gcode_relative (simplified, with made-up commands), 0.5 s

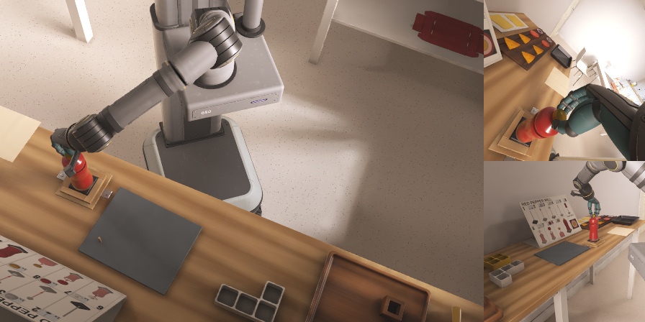R 274 -408 176, 1 0 -100, -80 -61 0, 18, tips 12 25 104, 20 54 105, 5 56 105. Base. Camera 918 -269 1265, -42 21 -88, 29 95 8

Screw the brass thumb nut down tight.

G91 G1 X0.9 Y0.4 Z-0.5 A0.3 B0.1 C-36.9 S3.1
M100 (thumb) -1.3 -8.4 2.9
M100 (index) 0.7 3.5 1.2
M100 (middle) 0.5 4.0 1.5
